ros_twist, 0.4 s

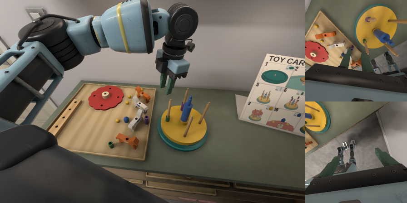R 300 -246 364, 0 0 -100, 0 -100 0, 110. L 516 124 202, -7 8 -99, -62 -78 -2, 30. Base. Head 23 46. Camera 176 32 490, 64 27 -72, 39 -92 0

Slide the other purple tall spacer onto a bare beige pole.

right_twist: {linear: {x: 0.000, y: 0.000, z: 0.000}, angular: {x: 0.00, y: 0.00, z: 0.00}}
right_gripper: {position: 0.110}
left_twist: {linear: {x: -0.052, y: 0.058, z: -0.022}, angular: {x: 0.27, y: 0.03, z: -1.20}}
left_gripper: {position: 0.030}
cmd_vel: {linear: {x: 0.000, y: 0.000}, angular: {z: 0.000}}
head: {pan: 0.00, tilt: 0.00}
